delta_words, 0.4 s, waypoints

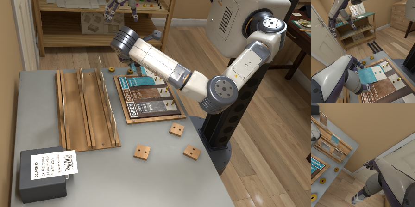R -47 539 1086, 0 100 0, -95 0 -30, 96, tips 15 -12 123, 21 106 124, 4 106 125, -13 107 122, -28 104 102. L 36 616 868, 35 93 11, 28 0 -96, 33, tips 15 -13 124, 15 -78 125, 6 -44 67, -10 -41 59, -21 -41 53. Camera 731, 11 67 74, 99 -17 0

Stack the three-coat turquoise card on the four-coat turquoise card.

R right 0 L right 40 down 42 away 53 tipaway 5 tipright 17 close 15t501494499i500506499m500500500r500500501l500500501
